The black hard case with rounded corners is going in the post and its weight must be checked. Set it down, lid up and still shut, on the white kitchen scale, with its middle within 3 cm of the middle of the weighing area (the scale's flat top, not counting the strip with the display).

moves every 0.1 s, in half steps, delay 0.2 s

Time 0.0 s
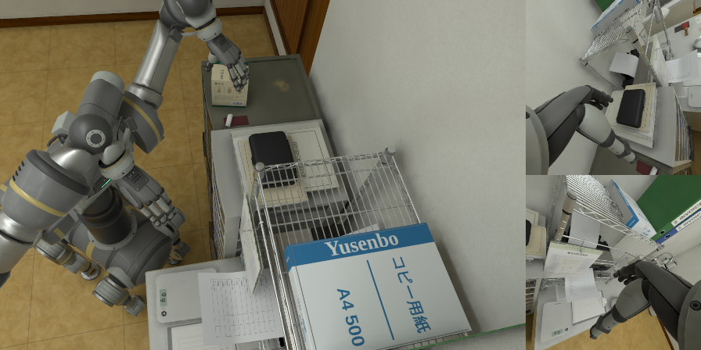C561 R459695338500600500583500445080t513490603i518589604m503590605r489590602l476588586e392683295 L492694428500600500417500555081t513510603i518411604m503411605r489410602l476412586e453703496

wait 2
R500502500
Re498496500 L502502500e498496504
Le499494506
R500500500
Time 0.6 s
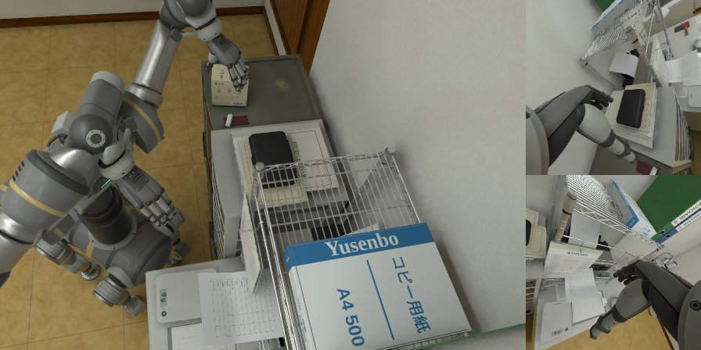C561 R459695338500600500583500445080t513490603i518589604m503590605r489590602l476588586e392683295 L492694428500600500417500555081t513510603i518411604m503411605r489410602l476412586e453703496

Re494492501 Le497490506
Re490486501 Le495486510
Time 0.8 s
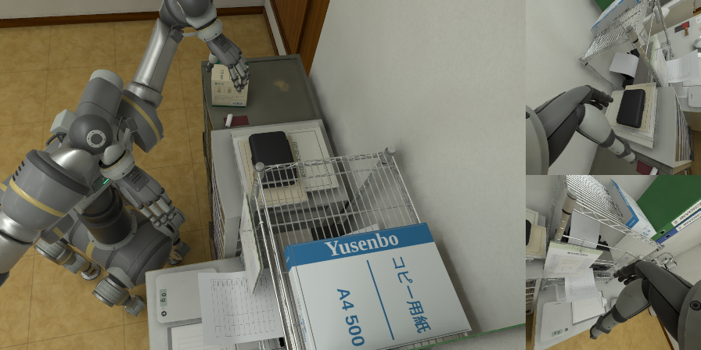C561 R459695338500600500583500445080t513490603i518589604m503590605r489590602l476588586e391682295 L492694428500600500417500555081t513510603i518411604m503411605r489410602l476412586e453703497

R500500500e488484501 Le495484510
Re490486501 Le495486510
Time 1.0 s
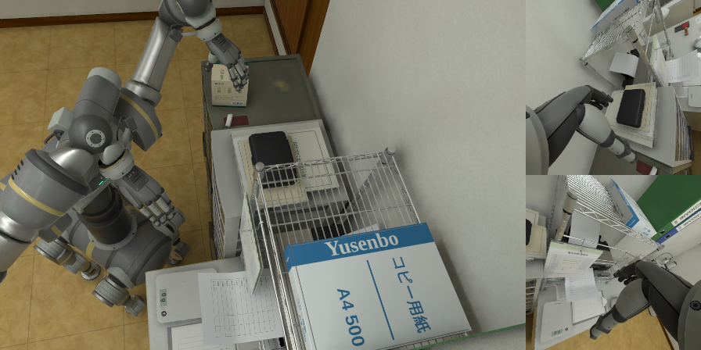C561 R459695338500600500583500445080t513490603i518589604m503590605r489590602l476588586e390680295 L492694428500600500417500555081t513510603i518411604m503411605r489410602l476412586e452701498

Re488484501 Le495486510
Re488482501 Le495484510
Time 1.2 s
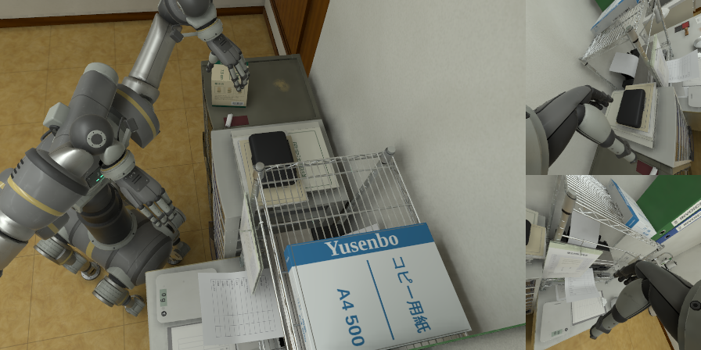C561 R459695339500600500583500445080t513490603i518589604m503590605r489590602l476588586e389679295 L491694428500600500417500555081t513510603i518411604m503411605r489410602l476412586e451699499

Re488482501 L500502498e495482512
Re488480501 Le495482512
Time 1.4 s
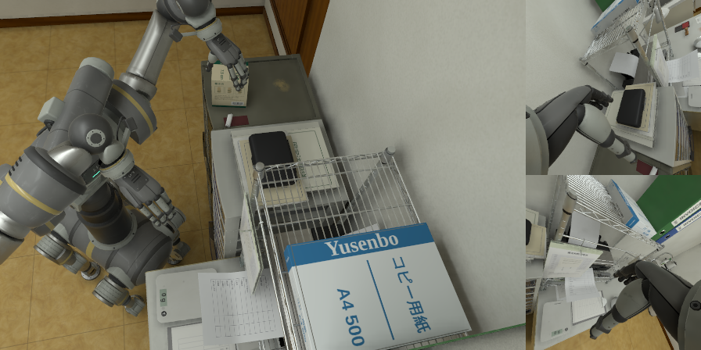C561 R459695338500600500583500445080t513490603i518589604m503590605r489590602l476588586e387677296 L492695428500600500417500555081t513510603i518411604m503411605r489410602l476412586e451698501

Re488478501 Le495482512
Re488478501 L502502500e497482512
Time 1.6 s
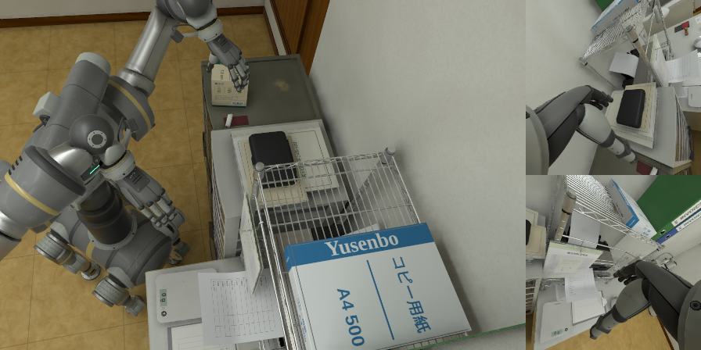C561 R459695338500600500583500445080t513490603i518589604m503590605r489590602l476588586e387675296 L492695428500600500417500555081t513510603i518411604m503411605r489410602l476412586e450696501

Re490476501 Le497480512
Re490476501 Le497480512
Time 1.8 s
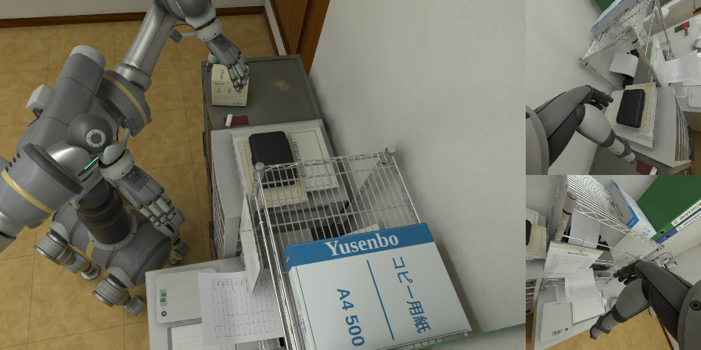C561 R459695338500600500583500445080t513490603i518589604m503590605r489590602l476588586e385672296 L492695428500600500417500555081t513510603i518411604m503411605r489410602l476412586e450693503

Re490476501 Le499482512
R500502500e492476501 Le501484510
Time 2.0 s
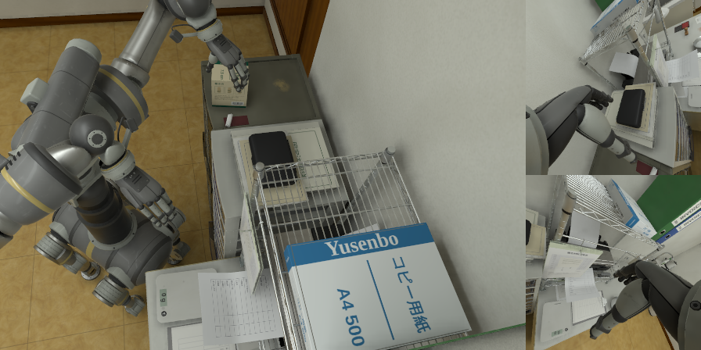C561 R459695338500600500583500445080t513490603i518589604m503590605r489590602l476588586e384670296 L492695428500600500417500555081t513510603i518411604m503411605r489410602l476412586e449692504

Re494476499 Le503486510
Re496476498 L500500500e505486510
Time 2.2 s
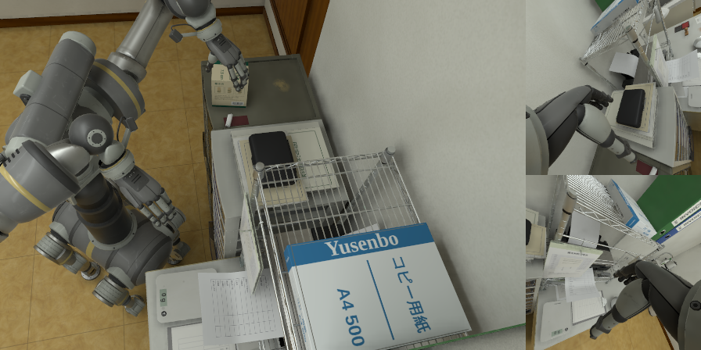C561 R459695338500600500583500445080t513490603i518589604m503590605r489590602l476588586e383668296 L492695428500600500417500555081t513510603i518411604m503411605r489410602l476412586e449690506

Re496474498 Le505488510
Re496476498 Le507492507
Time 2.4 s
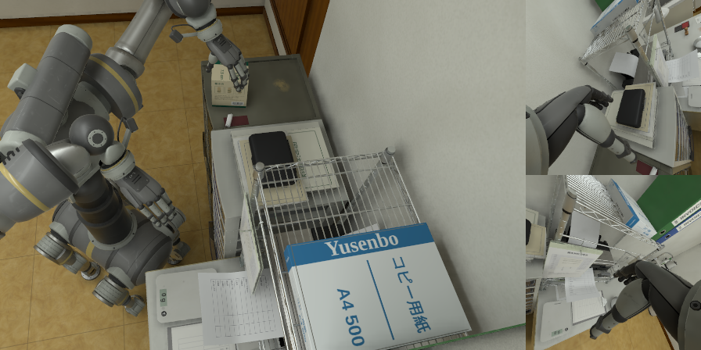C561 R459695338500600500583500445080t513490603i518589604m503590605r489590602l476588586e382664296 L492695428500600500417500555081t513510603i518411604m503411605r489410602l476412586e450688507

R500498500e498476498 Le509494507
Re500478496 Le508496505
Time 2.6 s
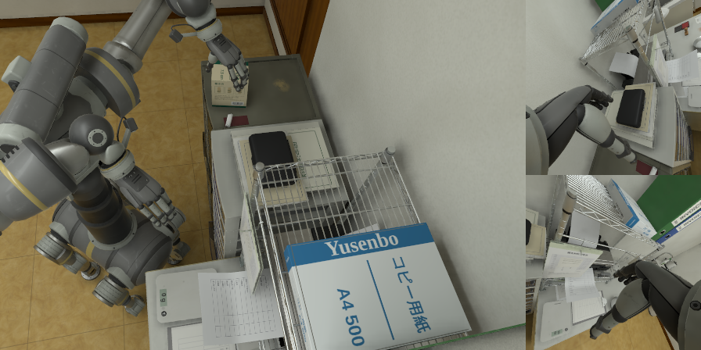C561 R459695338500600500583500445080t513490603i518589604m503590605r489590602l476588586e382661296 L492695428500600500417500555081t513510603i518411604m503411605r489410602l476412586e450687508

Re502478496 Le512500503
Re502480496 Le514506503
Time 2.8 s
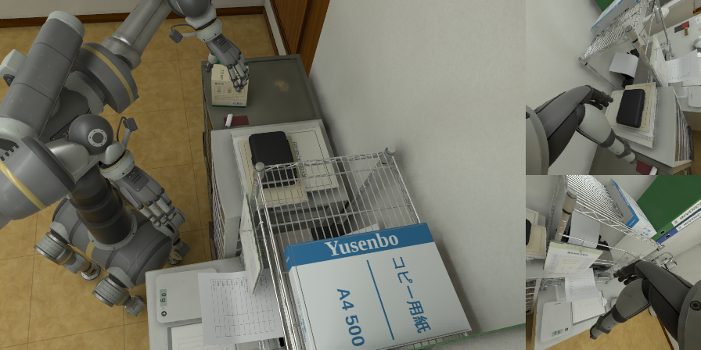C561 R459695338500600500583500445080t513490603i518589604m503590605r489590602l476588586e382658296 L492695428500600500417500555081t513510603i518411604m503411605r489410602l476412586e451686509

Re502482496 L500498500e516510501
Re502484496 Le518514498
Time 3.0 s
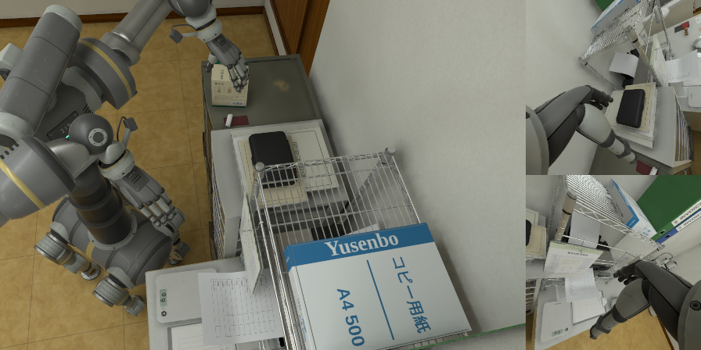C561 R459695338500600500583500445080t513490603i518589604m503590605r489590602l476588586e382656295 L492695428500600500417500555081t513510603i518411604m503411605r489410602l476412586e453687509

Re504484496 Le522518494
Re504486496 Le518516494
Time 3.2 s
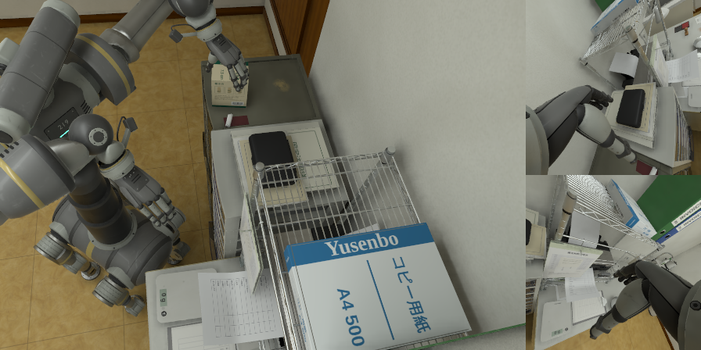C561 R459695338500600500583500445080t513490603i518589604m503590605r489590602l476588586e382654295 L492695428500600500417500555081t513510603i518411604m503411605r489410602l476412586e455688509

Re504488496 Le504502500
Le489484507
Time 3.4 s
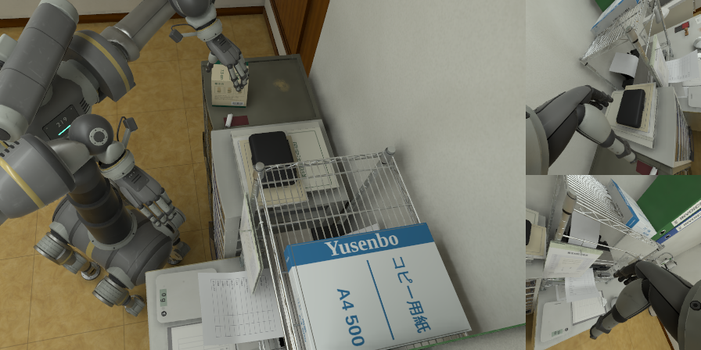C561 R459695338500600500583500445080t513490603i518589604m503590605r489590602l476588586e383652294 L492694428500600500417500555081t513510603i518411604m503411605r489410602l476412586e457690508

Le481474510
hold
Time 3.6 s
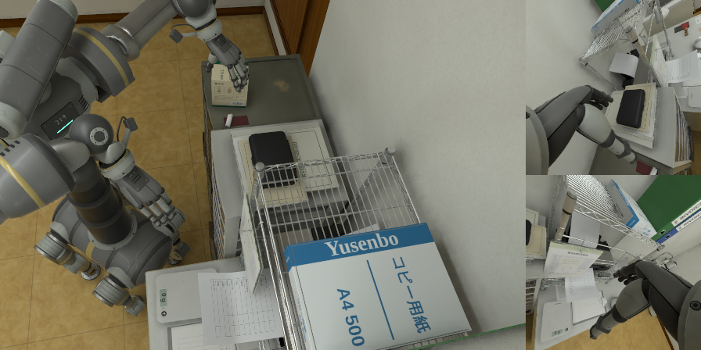C561 R459695338500600500583500445080t513490603i518589604m503590605r489590602l476588586e383651294 L492694428500600500417500555081t513510603i518411604m503411605r489410602l476412586e456689509

R500498500e502494498 L500498500e490488505
hold
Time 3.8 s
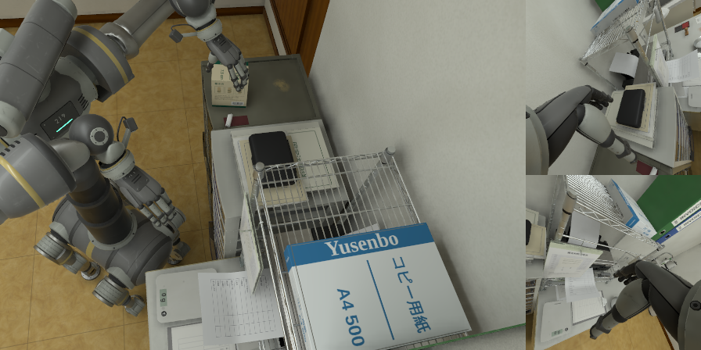C561 R459695338500600500583500445080t513490603i518589604m503590605r489590602l476588586e383651294 L492694428500600500417500555081t513510603i518411604m503411605r489410602l476412586e455687509

hold
hold
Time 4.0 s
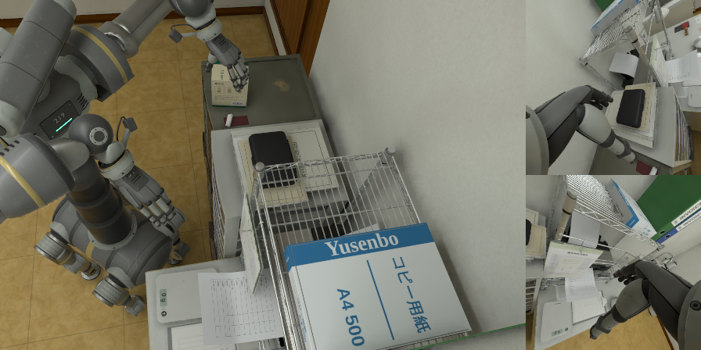C561 R459695338500600500583500445080t513490603i518589604m503590605r489590602l476588586e384650293 L492694428500600500417500555081t513510603i518411604m503411605r489410602l476412586e454685510

hold
hold
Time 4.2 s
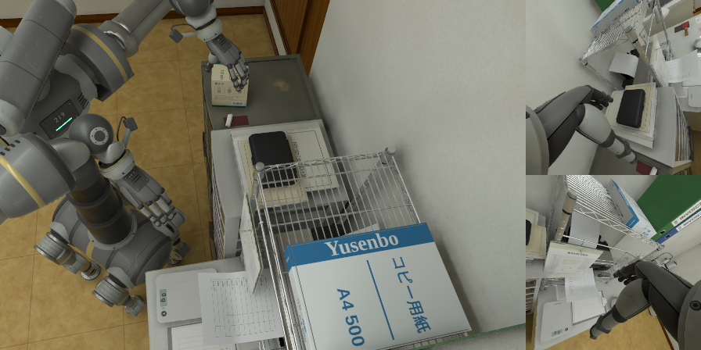C561 R459695338500600500583500445080t513490603i518589604m503590605r489590602l476588586e383651293 L492694428500600500417500555081t513510603i518411604m503411605r489410602l476412586e454685510

R511510513504500496500 L506504505496496500500
R525522530509502489500 L515508515490488499500
R540536549514502481500 L524512524482480498500
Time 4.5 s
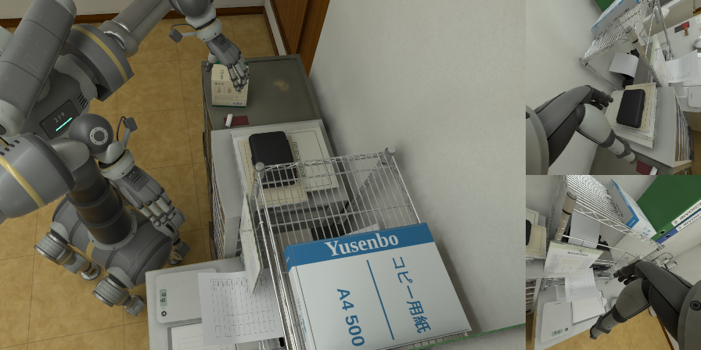C561 R459695338500600500583500445080t513490603i518589604m503590605r489590602l476588586e383651293 L492694428500600500417500555081t513510603i518411604m503411605r489410602l476412586e454686510

R553544562518502474500 L533516531476476498500
R558548565520504474500 L537520533474474500500
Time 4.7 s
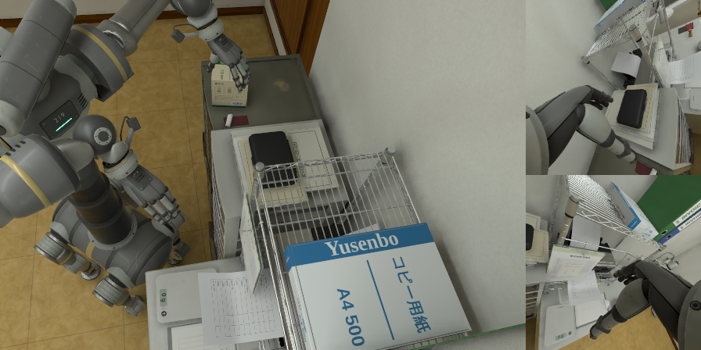C561 R463698343506600505583498444080t513490603i518589604m503590605r489590602l476588586e389653294 L494696430501600495413503550081t513510603i518411604m503411605r489410602l476412586e445681514

R558546565520504474500 L537522531476472500500
R554544562520504474500e560528523 L532522527476470500500
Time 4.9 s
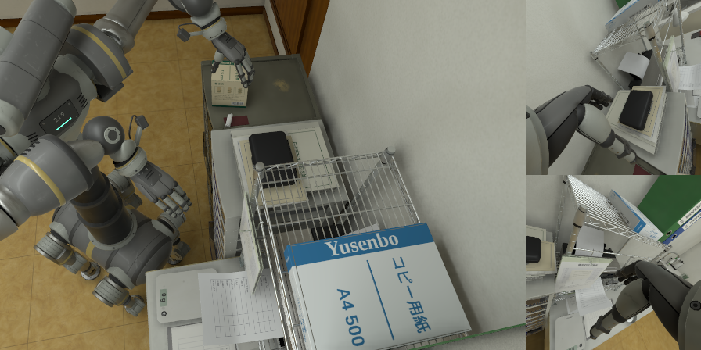C561 R468702348513599510582495443080t513490603i518589604m503590605r489590602l476588586e392654295 L497697432502599487410507543081t513510603i518411604m503411605r489410602l476412586e441680515

R551542560520504474500e558530525 L530524525476472502500
R549538556518504476500 L528526524476472502500
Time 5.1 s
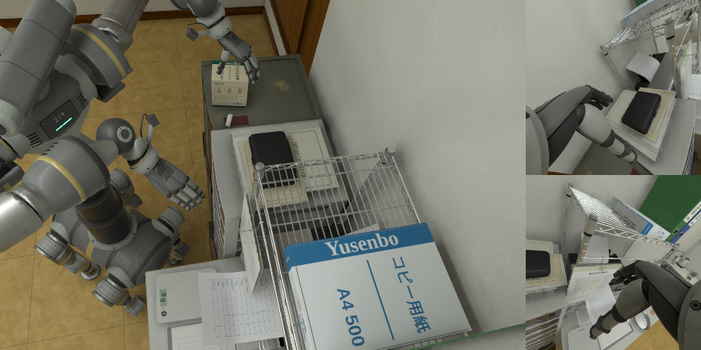C561 R476709358525595519580490441080t513490603i518589604m503590605r489590602l476588586e403659299 L502700436504597476405511529081t513510603i518411604m503411605r489410602l476412586e433678517

R547536554518504478500 L528526522478470502500
R547534552520504478500 L528528520478470504500
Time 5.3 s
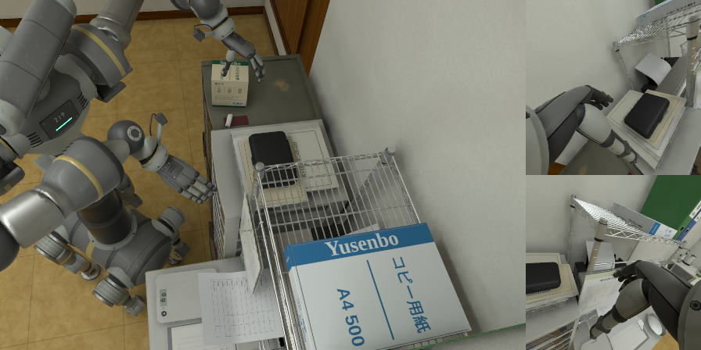C561 R482713364535590525578487439080t513490603i518589604m503590605r489590602l476588586e409663302 L505703438506594468402512518081t513510603i518411604m503411605r489410602l476412586e430678518

R542532549520506480500 L526530518478470504500
R540530545519506482500 L523530514480470506500
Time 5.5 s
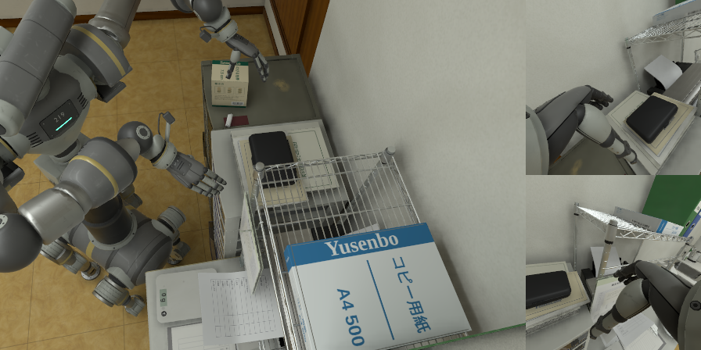C561 R487717371542585531576485437080t513490603i518589604m503590605r489590602l476588586e415668305 L508706441509591461401512505081t513510603i518411604m503411605r489410602l476412586e428677518

R540526545517506485500 L523530512481470508500
R538524541517506485500 L523530510481468508500
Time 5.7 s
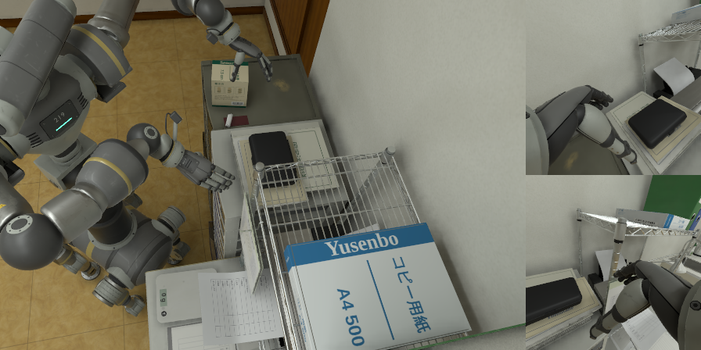C561 R492720376549580536574485434080t513490603i518589604m503590605r489590602l476588586e420674308 L511709442513588454401510493081t513510603i518411604m503411605r489410602l476412586e428678518

R535522537517506486500 L521532508481468508500
R533520533517506488500 L518532504481470510500
